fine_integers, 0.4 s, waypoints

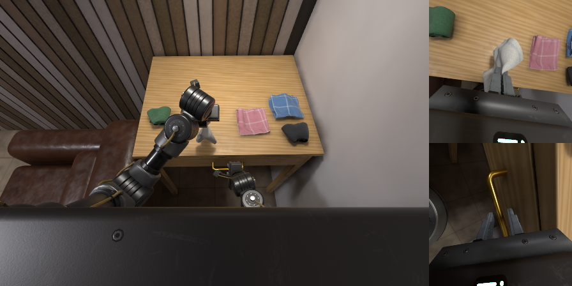R 420 -71 739, 57 15 -81, 82 -4 57, 30. L 526 35 996, 41 -5 -91, -3 -100 4, 2. Base. Head 0 62. Camera 115 0 1577, 47 0 -88, 0 -100 0
42000,-7080,73851,19148,19337,7657,2971,52561,3473,99594,30259,-276,6432,235,0,0,0,-3,10815

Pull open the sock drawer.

41986,-7092,73859,19146,19340,7656,82,52572,3459,99579,30257,-276,6435,0,-4,0,11,-3,10715
